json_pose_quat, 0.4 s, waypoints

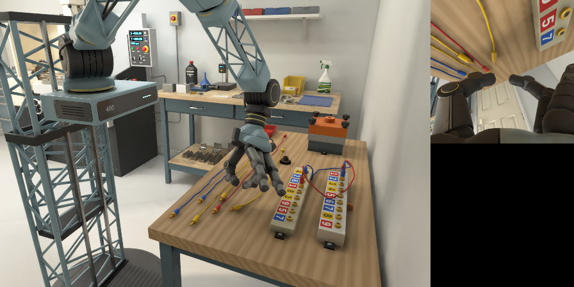R 594 -63 958, -8 -50 -86, 79 -56 25, 25, tips 0 -25 158, 30 125 157, 0 23 160, -30 124 157. Base. Camera 775 -762 1350, -32 88 -35, 94 34 0
{"arm": {"position": [0.594, -0.063, 0.958], "rotation": [0.216, 0.870, 0.418, -0.149], "gripper": 0.025, "thumb": [0.000, -0.025, 0.158], "index": [0.030, 0.125, 0.157], "middle": [0.000, 0.023, 0.160], "ring": [-0.030, 0.124, 0.157]}, "base": [0.000, 0.000, 0.000]}

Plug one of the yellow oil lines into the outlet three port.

{"arm": {"position": [0.592, -0.061, 0.886], "rotation": [0.231, 0.875, 0.383, -0.185], "thumb": [0.000, -0.026, 0.158], "index": [0.030, 0.124, 0.157], "middle": [0.000, 0.023, 0.161]}}
